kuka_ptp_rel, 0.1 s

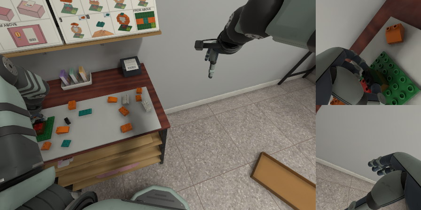R joints 154 14 41 96 46 -22 -11, 550 -115 1104, 0 0 -100, 100 0 0, 81, tips 13 -10 103, 18 89 104, 3 90 105, -11 90 102. L joints 127 30 -25 87 34 -21 61, 369 620 841, 1 -1 -100, 43 -90 1, 18, tips 15 -18 90, 15 -60 91, 5 -38 53, -8 -36 47. Torso joints 672. Base. Camera 128 12 1398, 60 8 -79, 14 -99 0

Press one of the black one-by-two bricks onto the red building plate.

L: PTP_REL {A1 0.46, A2 -0.16, A3 -0.20, A4 0.17, A5 0.10, A6 -0.19, A7 -0.17}
L: GRIP(20.0)
L: SET_index({index_x -0.1, index_y -1.0, index_z 0.2})
